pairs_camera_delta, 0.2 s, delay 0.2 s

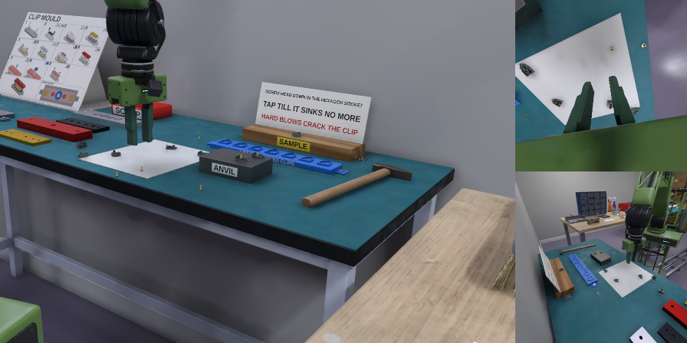R -242 -57 1126, -3 95 31, -65 22 -73, 27. Camera 338, 5 -95 -30

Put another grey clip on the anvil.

position x=-95 y=+5 z=+30 rotation rx=-0.7 ry=-0.2 rz=+0.5
